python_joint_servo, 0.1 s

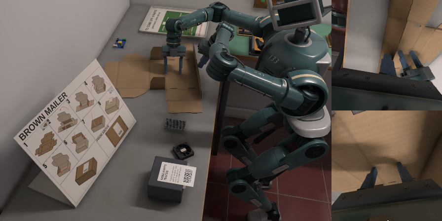R joints 86 43 -81 91 -77 81 -45, 499 -140 18, -1 38 -93, -100 -4 0, 56. L joints 110 -2 -92 102 -96 82 17, 374 -122 70, 40 -11 -91, 92 4 39, 0. Torso joints 261. Base. Camera 507 1119 946, 1 -73 -69, -100 -3 1
right.servo_j([1.506, 0.751, -1.407, 1.596, -1.347, 1.413, -0.781])
right.gripper.move(0.056)
left.servo_j([1.915, -0.040, -1.614, 1.779, -1.668, 1.436, 0.295])
left.gripper.move(0.000)
torso.move(0.261)
base.move(0.000, 0.000, 0.000)

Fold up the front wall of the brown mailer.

right.servo_j([1.488, 0.750, -1.421, 1.601, -1.365, 1.396, -0.783])
left.servo_j([1.920, 0.011, -1.605, 1.859, -1.657, 1.446, 0.328])
torso.move(0.260)
